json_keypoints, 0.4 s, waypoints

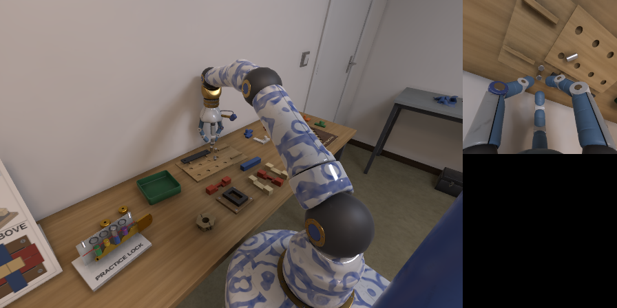R 660 -155 61, -1 0 -100, -5 100 0, 23, tips 0 -19 147, 17 10 147, -17 9 147. Base. Camera -22 335 529, 63 -56 -54, -64 -77 5
{"arm": {"points": [661.1, -155.9, 181.3, 660.9, -176.8, 61.2, 658.6, -134.1, 61.4], "thumb": [0.0, -19.4, 146.5], "index": [16.7, 9.6, 146.7], "middle": [-16.9, 9.4, 146.7]}, "base": [0.0, 0.0, 0.000]}

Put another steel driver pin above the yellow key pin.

{"arm": {"points": [661.5, -157.3, 146.1, 661.3, -178.3, 26.0, 659.1, -135.3, 26.2], "thumb": [0.0, -18.7, 146.5], "index": [16.3, 9.3, 146.0], "middle": [-16.5, 8.8, 146.4]}, "base": [-0.1, 0.0, 0.000]}
